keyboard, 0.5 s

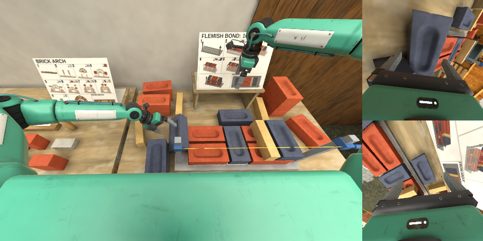R 291 395 523, 0 100 0, 27 1 96, 110. L -80 590 341, 66 75 0, 75 -66 2, 110. Base. Head -1 56. Camera 736, 0 83 56, 100 0 0

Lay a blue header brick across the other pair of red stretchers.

L> d10 f2 s1 i1 q1 l4
